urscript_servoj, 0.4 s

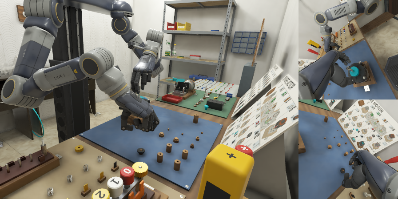R joints 55 32 -60 96 44 -76 -18, 506 -200 70, -2 3 -100, 85 53 0, 21, tips 16 22 106, 17 72 108, 6 44 74, -10 40 66, -21 39 60. L joints 30 42 -67 112 58 -87 -17, 369 -8 147, 0 0 -100, -20 98 1, 48, tips 15 -16 124, 24 -78 126, 7 -78 125, -9 -40 64, -21 -39 58. Torso joints 620. Base. Camera 764 -585 332, -49 82 -32, 85 53 6
servoj([0.9674, 0.5667, -1.0554, 1.6762, 0.7609, -1.3269, -0.3212]) # right
rq_move(200) # right
set_thumb([0.016, 0.022, 0.106]) # right
set_index([0.017, 0.072, 0.108]) # right
set_middle([0.006, 0.044, 0.074]) # right
set_ring([-0.010, 0.040, 0.066]) # right
set_little([-0.021, 0.039, 0.060]) # right
servoj([0.5275, 0.7348, -1.1624, 1.9525, 1.0131, -1.5109, -0.2992]) # left
rq_move(129) # left
set_thumb([0.015, -0.016, 0.124]) # left
set_index([0.024, -0.078, 0.126]) # left
set_middle([0.007, -0.078, 0.125]) # left
set_ring([-0.009, -0.040, 0.064]) # left
set_little([-0.021, -0.039, 0.058]) # left
set_torso([0.620])
set_base([0.000, 0.000, 0.0000])

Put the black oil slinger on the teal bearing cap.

servoj([0.9676, 0.5059, -1.0837, 1.5955, 0.6497, -1.2005, -0.2531]) # right
servoj([0.6121, 0.8228, -1.0427, 2.0270, 1.1125, -1.6281, -0.2082]) # left
rq_move(128) # left
set_ring([-0.009, -0.040, 0.066]) # left
set_little([-0.021, -0.039, 0.059]) # left
set_base([0.000, 0.000, -0.0001])
